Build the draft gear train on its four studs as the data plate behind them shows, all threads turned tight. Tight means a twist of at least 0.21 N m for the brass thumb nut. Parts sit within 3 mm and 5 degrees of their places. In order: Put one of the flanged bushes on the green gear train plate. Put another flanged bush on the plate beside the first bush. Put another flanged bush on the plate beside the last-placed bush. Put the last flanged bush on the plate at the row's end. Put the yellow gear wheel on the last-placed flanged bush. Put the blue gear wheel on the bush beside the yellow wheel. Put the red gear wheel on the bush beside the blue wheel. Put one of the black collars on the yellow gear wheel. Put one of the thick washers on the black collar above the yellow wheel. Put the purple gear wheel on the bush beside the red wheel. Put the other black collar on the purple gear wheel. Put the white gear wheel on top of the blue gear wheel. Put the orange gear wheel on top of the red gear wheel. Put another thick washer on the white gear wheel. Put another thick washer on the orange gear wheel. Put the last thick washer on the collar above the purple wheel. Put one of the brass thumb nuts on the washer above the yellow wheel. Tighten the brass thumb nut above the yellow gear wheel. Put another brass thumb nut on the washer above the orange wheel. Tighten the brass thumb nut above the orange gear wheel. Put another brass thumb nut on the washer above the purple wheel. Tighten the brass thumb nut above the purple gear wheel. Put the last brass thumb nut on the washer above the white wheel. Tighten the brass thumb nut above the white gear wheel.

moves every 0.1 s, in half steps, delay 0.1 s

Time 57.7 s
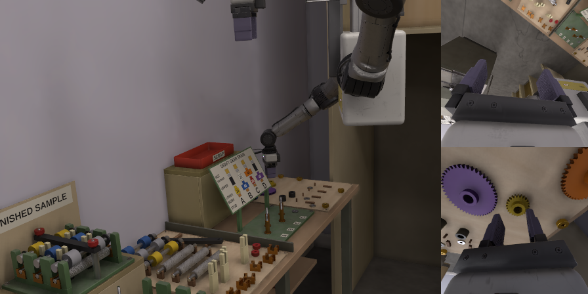C513 R544676821500600499491501600042e607583799 L513508557500600500517500598094e585485525

R500506500
hold
hold
R500500500
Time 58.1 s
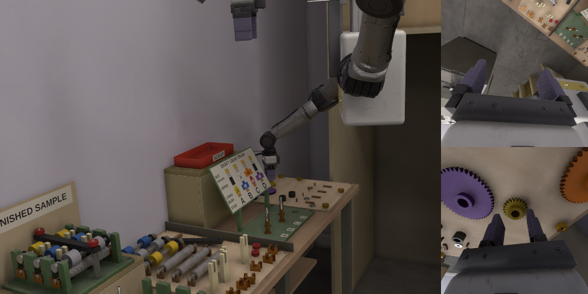C513 R544677821500600500491500600042e607583799 L513508557500600500517500599094e585485525

R500502500
R500518502
R502534502e484518489
R502536500
R500526500
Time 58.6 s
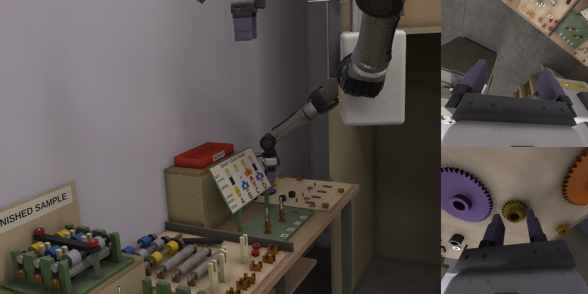C513 R545682822500600500491500600042e604586797 L513508557500600500517500599094e585485525

hold
R500504500
hold
R500500500500500500460
R500500500500500500460
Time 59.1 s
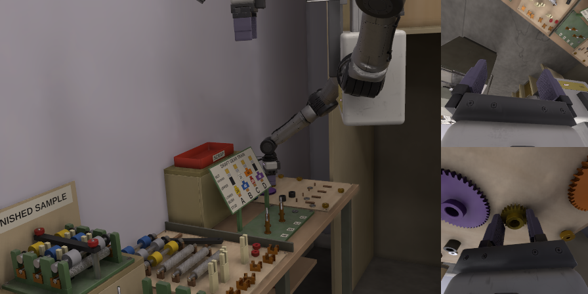C513 R544684822500600500491500600042e604588796 L513508557500600500517500599094e585485525

R500500500500500500460
hold
hold
R500500500500500500465
hold
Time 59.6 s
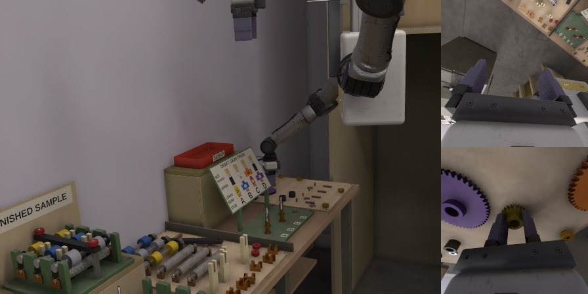C513 R544684822500600500491500600029e604588796 L513508557500600500517500599094e585485525

hold
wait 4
R500476498
R501450496
R503424483
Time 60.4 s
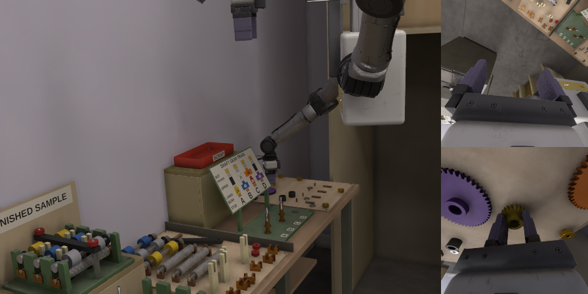C513 R544680821500600500491500600029e606584798 L513508557500600500517500599094e585485525

R508412462
R515420432
R519440409
R520462395
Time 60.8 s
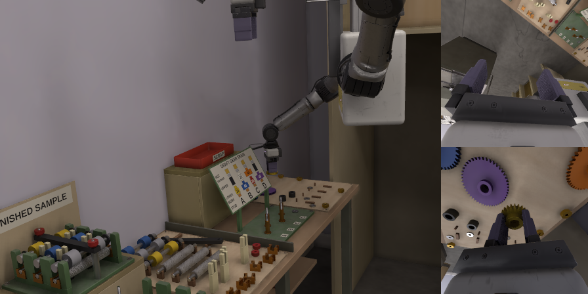C513 R547664809500600501491499600029e614571805 L513508557500600500517500599094e585485525

R521478389
R523490386
R521496385
R517498387
